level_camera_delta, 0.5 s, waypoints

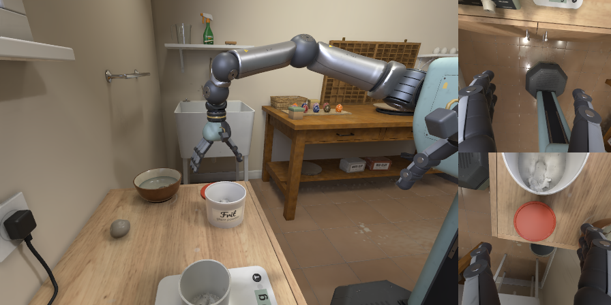R -37 296 664, 1 100 1, -92 1 -39, 126, tips 0 -83 141, 23 81 143, 0 81 143, -23 81 143. L 295 164 229, 0 100 0, -14 0 99, 126, tips 0 76 145, 23 -74 147, 0 -74 147, -23 -74 147. Camera 413, 0 36 93, 100 -1 0

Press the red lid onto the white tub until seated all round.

R500602501500500500500t500500500i500500500m500500500r500500500 L500500500500500500500
